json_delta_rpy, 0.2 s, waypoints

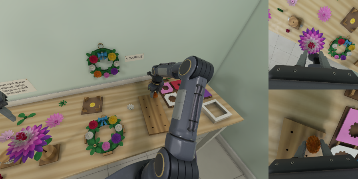R 502 -452 55, 0 0 -100, 16 -99 0, 43. L 447 267 343, 0 0 -100, 20 -98 0, 36. Base. Camera 45 -39 722, 62 -33 -72, -47 -88 0

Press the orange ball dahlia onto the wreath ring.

{"right": {"position": {"x": -2.5, "y": 10.3, "z": 43.1}, "rotation": {"roll": 0.0, "pitch": 0.1, "yaw": 0.0}, "grip": 0.37}, "left": {"position": {"x": -0.3, "y": 0.3, "z": 0.1}, "rotation": {"roll": -0.1, "pitch": 0.0, "yaw": 0.0}}}
